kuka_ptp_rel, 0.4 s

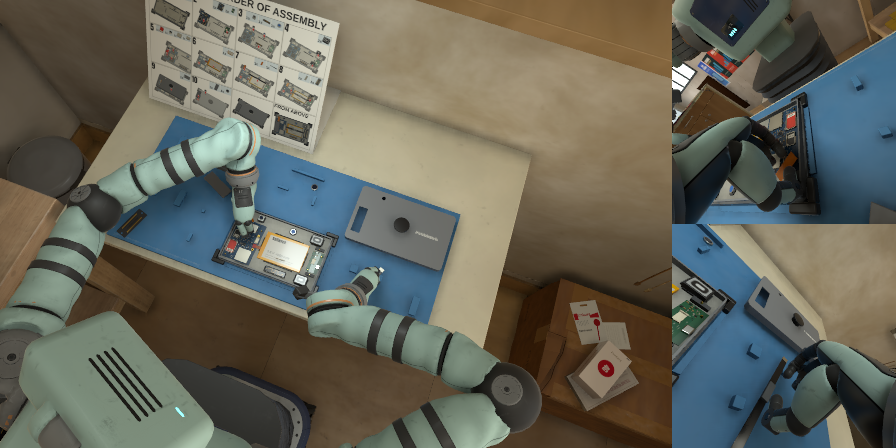R joints 99 69 -93 138 86 -109 148, 445 -203 31, 2 -9 -100, 94 -33 5, 14, tips 14 21 91, 15 59 92, 6 36 62. L joints 78 34 -52 70 155 -132 -46, 498 86 12, -1 2 -100, 86 51 0, 6, tips 14 -26 90, 15 -53 91, 5 -36 62. Torso joints 196. Base. Camera 197 -206 996, 35 10 -93, 36 -93 3

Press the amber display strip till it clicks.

R: PTP_REL {A1 -0.03, A2 -0.06, A3 0.03, A4 -0.16, A5 -0.01, A6 0.08, A7 -0.14}
R: GRIP(14.3)
L: PTP_REL {A1 -0.02, A2 -0.11, A3 -0.01, A4 -0.26, A5 -0.05, A6 -0.05, A7 -0.15}
L: GRIP(0.0)
L: SET_thumb({thumb_x 0.1, thumb_y -4.5, thumb_z 0.6})
L: SET_index({index_x 0.8, index_y 4.0, index_z 0.5})
